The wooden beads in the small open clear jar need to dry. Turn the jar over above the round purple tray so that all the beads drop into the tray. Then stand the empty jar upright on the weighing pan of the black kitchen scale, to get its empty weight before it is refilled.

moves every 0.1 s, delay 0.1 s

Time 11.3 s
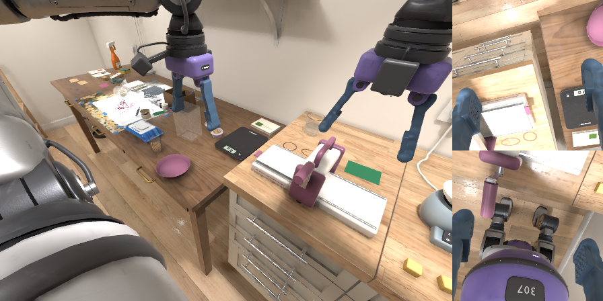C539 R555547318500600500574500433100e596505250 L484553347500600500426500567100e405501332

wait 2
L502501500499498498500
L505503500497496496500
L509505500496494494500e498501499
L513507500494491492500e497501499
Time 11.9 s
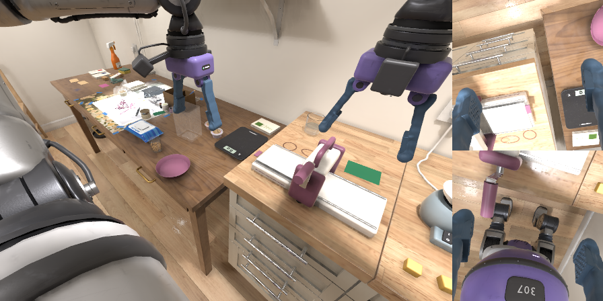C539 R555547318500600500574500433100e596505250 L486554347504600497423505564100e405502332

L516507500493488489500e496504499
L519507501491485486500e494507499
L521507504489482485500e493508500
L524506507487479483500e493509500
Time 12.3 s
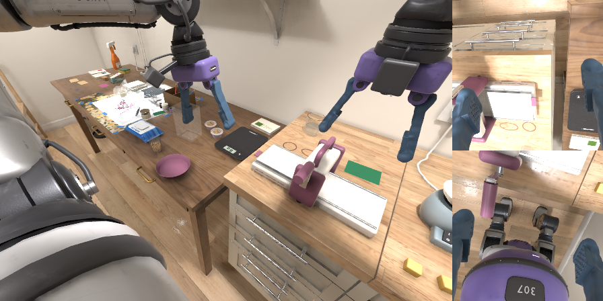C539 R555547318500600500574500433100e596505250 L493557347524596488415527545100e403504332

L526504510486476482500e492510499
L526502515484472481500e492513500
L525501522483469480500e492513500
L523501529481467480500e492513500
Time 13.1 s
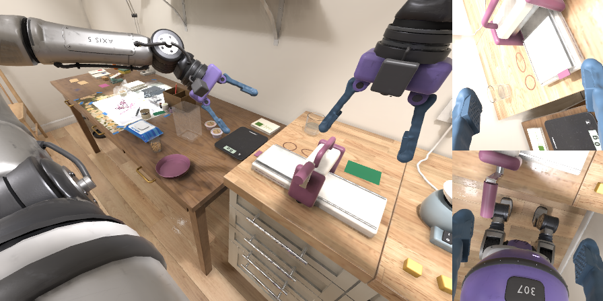C539 R555547318500600500574500432100e596505250 L512559371583556499453568443100e397515332

L485515560478458481500
L476522561479457482500
L466529559479457483500
L456535555480457484500
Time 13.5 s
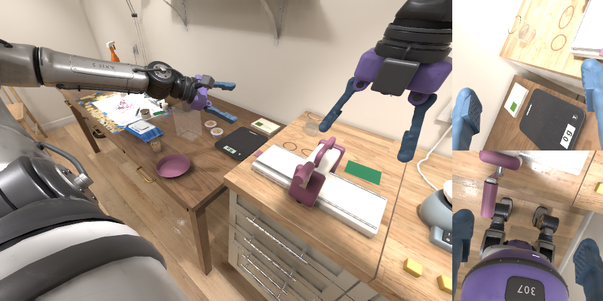C539 R555547318500600500574500433100e596505250 L504568397584538539519546413100e395522332

L447540549482457486500
L441544540484458488500
L438547530486460489500
L436546521489462491500
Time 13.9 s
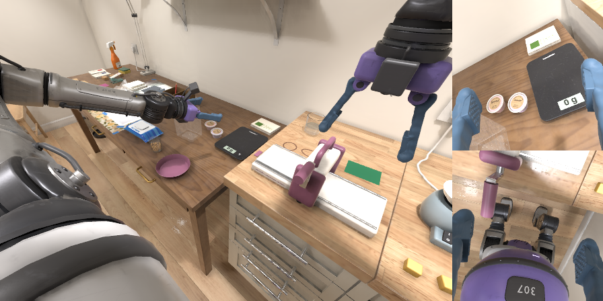C539 R555547318500600500574500432100e596505250 L480586417555538574576513437100e393528333

L436545512491463494500
L437542504492466496500e499511501
L441538498494469497500e499513501
L448532493496472499500e499511501
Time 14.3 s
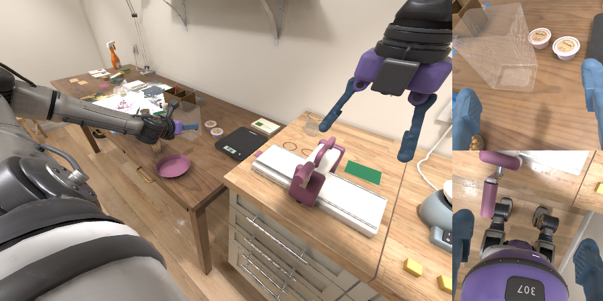C539 R555547318500600500574500432100e596505250 L452605422515546588599499484100e393533333

L454528490497476500500e501509502
L460523489498480501500e501508502
L467518489498483501500e500506501
L475511491499487501500e499505500
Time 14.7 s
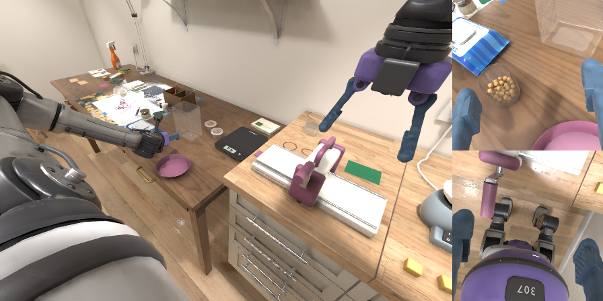C539 R555547318500600500574500433100e596505250 L432616417485549586598499518100e393536334

L483509493499491501500e500504500
L490505496499495501500
L495502498500498501500
L499500499
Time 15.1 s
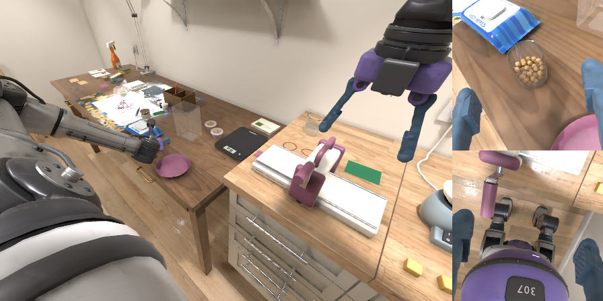C539 R555547318500600500574500432100e596505250 L425620415474550583595500530100e393537334

hold
hold
L505505508500498500500
L508509515500495500494
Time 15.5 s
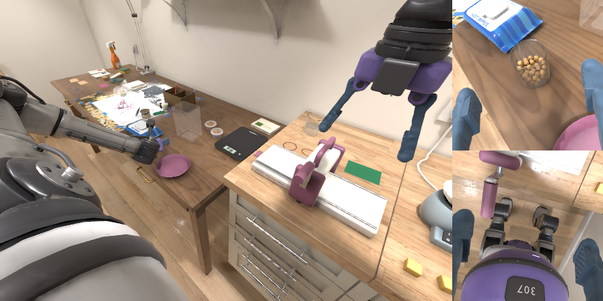C539 R555547318500600500574500432100e596505250 L425620415474550583595500530100e394539335

L502513519500492500500
L496516519500489500492
L492516518500487500500
L489514517500487500500
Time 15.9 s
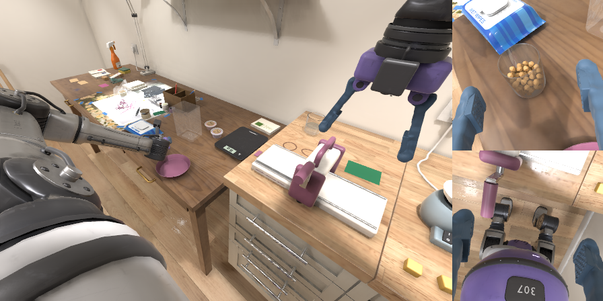C539 R555547318500600500574500433100e596505250 L426626423462550578590500544092e399551339

L489511517500490500500
L489509516500494500500
L491507513500497500500
L493504510
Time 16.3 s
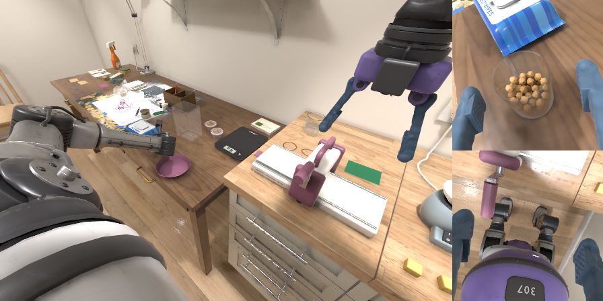C539 R555547318500600500574500432100e596505250 L421631431452550572583500555092e404558341

L497502506
hold
L500500500
L499499499500500500460
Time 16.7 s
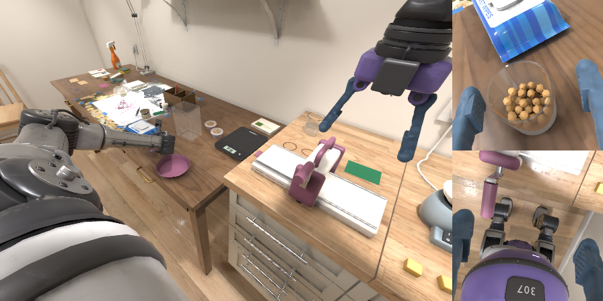C539 R555547318500600500574500432100e596505250 L420632433452550572583500555092e405559342

L499500499500500500460
L500500500500500500460
hold
hold
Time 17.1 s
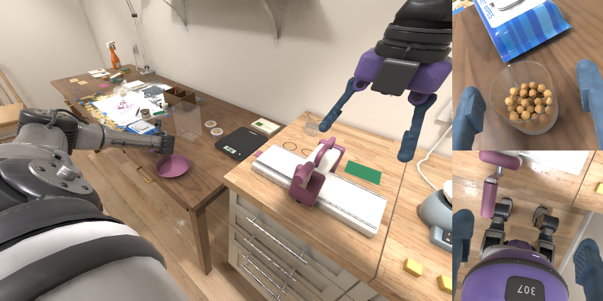C539 R555547318500600500574500432100e596505250 L419632433452550572583500555092e405559342

hold
L500500500500500500460
L500500500500500500460
L500500500500500500490
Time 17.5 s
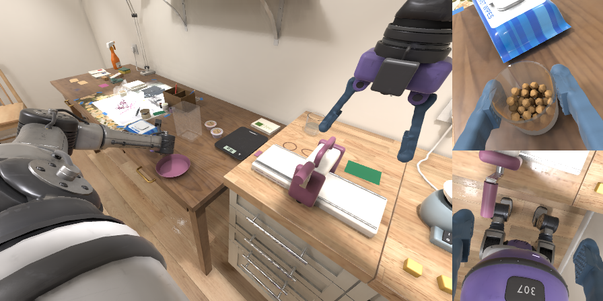C539 R555547318500600500574500433100e596505250 L419632433452550572583500555045e405559342

L500500500500500500490
L500500500500500500490
hold
hold
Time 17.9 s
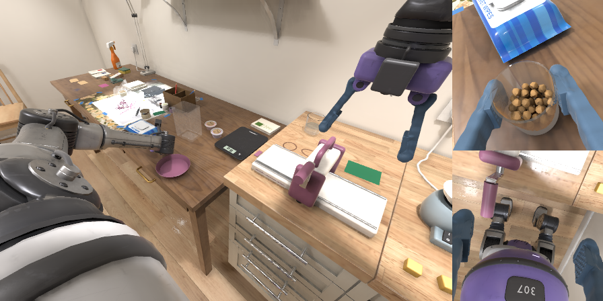C539 R555547318500600500574500433100e596505250 L419632433452550572583500555044e405559342

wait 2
L502492499
L505484497501501499500
L514479491502504497500
L524478485503507495500
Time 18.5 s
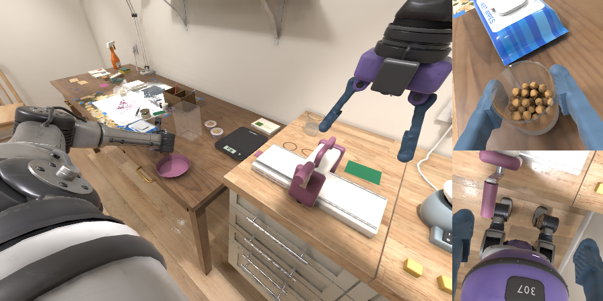C539 R555547318500600500574500432100e596505250 L421627431454550573584499554044e402554341

L531483481504508492500
L534489479505507488500
L535494478506505486500
L536497478505504485500
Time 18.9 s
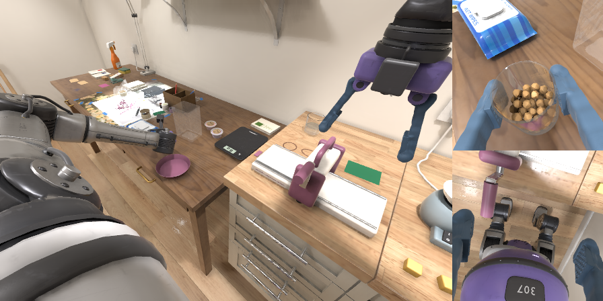C539 R555547318500600500574500432100e596505250 L435621423470550581588482544044e398548339

L535499478504503484500
L535501478504502484500
L536503477503502484500
L536505478502501485500
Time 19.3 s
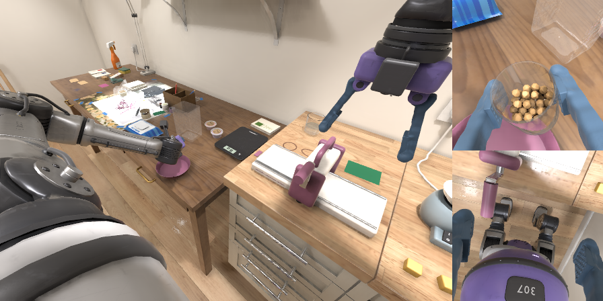C539 R555547318500600500574500433100e596505250 L451621412485550585582459539044e398549339

L531505481502500488500
L524505484501500491500
L513502491
L504501497500501499500
